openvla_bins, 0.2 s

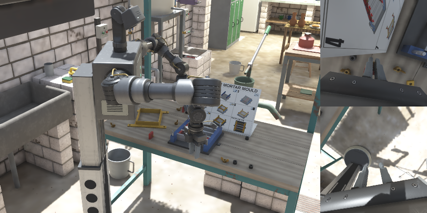R 155 214 1544, -1 90 43, 50 38 -78, 32. L 178 16 2278, 15 90 42, -41 44 -80, 7. Base. Camera 1933, 1 -90 -43

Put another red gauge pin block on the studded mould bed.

128 128 128 128 128 128 74 132 109 106 129 99 114 0 128 128 128
